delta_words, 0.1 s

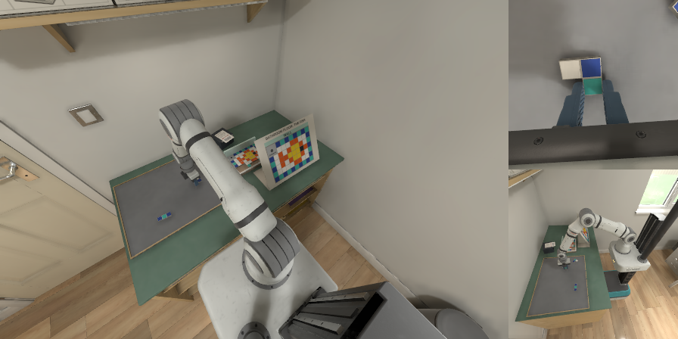R -340 803 557, 0 100 0, 69 0 -73, 21. Base. Head -36 51. Camera 827, 0 78 63, 100 0 0

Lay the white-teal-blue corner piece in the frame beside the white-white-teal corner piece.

R right 10 up 22 away 3 close 3 B500500500
